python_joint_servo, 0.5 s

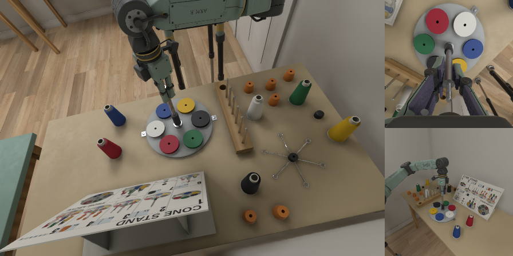R joints -32 104 73 104 72 103 158, 651 -178 212, 0 0 -100, -82 -58 0, 15. Torso joints 601. Base. Camera 1045 -108 646, -50 -2 -87, 18 97 -13
arm.servo_j([-0.551, 1.813, 1.267, 1.817, 1.252, 1.800, 2.754])
arm.gripper.move(0.015)
torso.move(0.601)
base.move(0.000, 0.000, 0.000)

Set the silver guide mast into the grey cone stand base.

arm.servo_j([-0.549, 1.805, 1.267, 1.815, 1.257, 1.803, 2.802])
arm.gripper.move(0.030)
